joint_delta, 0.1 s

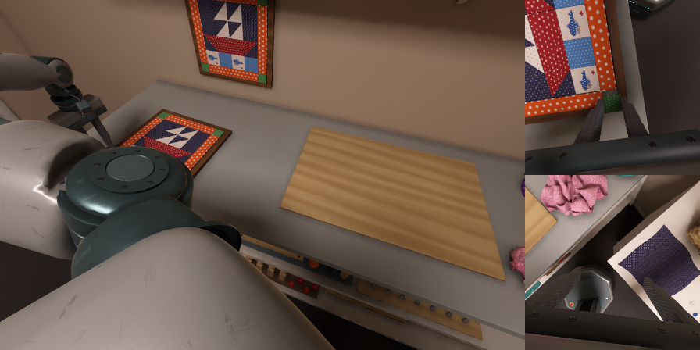R joints 105 67 -80 123 -72 106 -103, 452 -365 274, 0 0 -100, -32 -95 0, 128. L joints 71 131 -102 93 102 -64 -106, 26 815 51, -1 0 -100, -89 -45 0, 34. Torso joints 660. Base. Head 52 50. Camera 99 62 581, 39 51 -77, 79 -61 0

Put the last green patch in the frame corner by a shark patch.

L506494485501495512505492 B500500500 E500500
